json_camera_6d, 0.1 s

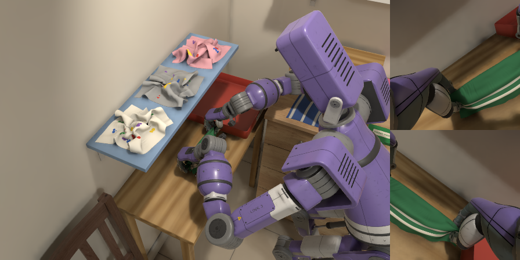R 79 5 1525, 2 67 74, -89 -33 32, 2, tips 16 42 122, 21 60 125, 4 58 124, -13 56 122. L -18 142 1405, 3 67 74, 89 32 -32, 0, tips 16 -42 123, 22 -58 126, 4 -57 125, -12 -53 122. Base. Camera 1168, -4 -68 -73
{"right": {"position": [0.079, 0.005, 1.525], "rotation": [-0.456, 0.666, -0.591, -0.890, -0.327, 0.318], "gripper": 0.002, "thumb": [0.016, 0.042, 0.122], "index": [0.021, 0.060, 0.125], "middle": [0.004, 0.058, 0.124], "ring": [-0.013, 0.056, 0.122]}, "left": {"position": [-0.018, 0.142, 1.405], "rotation": [0.456, -0.668, 0.588, 0.890, 0.322, -0.323], "gripper": 0.000, "thumb": [0.016, -0.042, 0.123], "index": [0.022, -0.058, 0.126], "middle": [0.004, -0.057, 0.125], "ring": [-0.012, -0.053, 0.122]}, "base": [0.000, 0.000, 0.000]}

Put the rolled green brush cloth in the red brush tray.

{"right": {"position": [0.085, -0.001, 1.514], "rotation": [-0.456, 0.664, -0.593, -0.890, -0.347, 0.296], "gripper": 0.000, "thumb": [0.016, 0.050, 0.118], "index": [0.021, 0.053, 0.122], "middle": [0.004, 0.056, 0.123], "ring": [-0.013, 0.056, 0.122]}, "left": {"position": [-0.012, 0.137, 1.395], "rotation": [0.456, -0.670, 0.586, 0.890, 0.346, -0.297], "gripper": 0.000, "thumb": [0.016, -0.053, 0.118], "index": [0.020, -0.048, 0.122], "middle": [0.004, -0.054, 0.123], "ring": [-0.012, -0.053, 0.122]}, "base": [0.000, 0.000, 0.000]}
